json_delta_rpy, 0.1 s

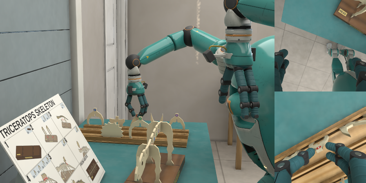R 404 -502 85, -6 3 -100, -68 73 6, 21, tips 0 -20 145, 12 19 146, -12 19 146. L 312 297 299, -1 -1 -100, 0 -100 1, 126, tips 0 75 145, 12 -74 147, -12 -74 147. Base. Camera 689 1082 485, -18 -97 -18, -98 18 0

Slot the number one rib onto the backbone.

{"right": {"grip": 0.08}}
